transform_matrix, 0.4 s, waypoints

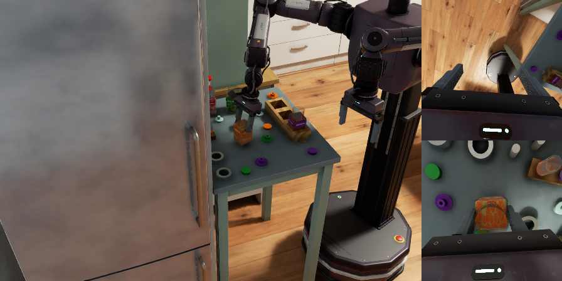R 536 -270 961, 23 0 -97, -1 -100 0, 57. L 489 216 1194, 0 0 -100, 0 -100 0, 110. Base. Camera 1537 904 2058, -46 -65 -60, -80 60 -3
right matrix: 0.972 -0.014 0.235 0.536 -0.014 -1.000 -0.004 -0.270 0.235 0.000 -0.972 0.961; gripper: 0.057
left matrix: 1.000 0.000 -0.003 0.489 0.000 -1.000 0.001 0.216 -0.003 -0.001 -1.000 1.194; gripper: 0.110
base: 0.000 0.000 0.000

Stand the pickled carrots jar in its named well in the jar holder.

right matrix: 0.936 0.269 0.227 0.476 0.260 -0.963 0.068 -0.287 0.237 -0.004 -0.971 0.993; gripper: 0.047
left matrix: 1.000 0.001 -0.002 0.488 0.001 -1.000 0.000 0.216 -0.002 0.000 -1.000 1.195
